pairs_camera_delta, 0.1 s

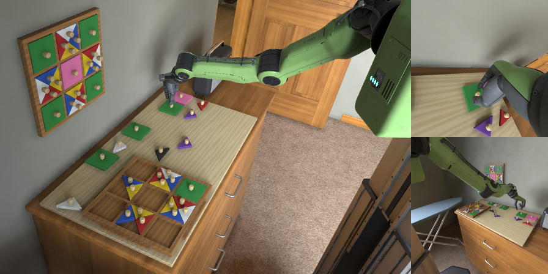R -138 -146 1350, -11 76 64, -39 -62 68, 13, tips 15 27 125, 15 66 126, 7 44 74, -10 40 66. Base. Camera 802, 11 -78 -61

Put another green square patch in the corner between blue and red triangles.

position x=+0 y=+0 z=-1 grip=-1 thumb thumb_x=+0 thumb_y=+0 thumb_z=+0 index index_x=+0 index_y=+0 index_z=+0 middle middle_x=+0 middle_y=+0 middle_z=+0 ring ring_x=+0 ring_y=+0 ring_z=+0 | base forward=+13 left=+0 turn_left=-2.0
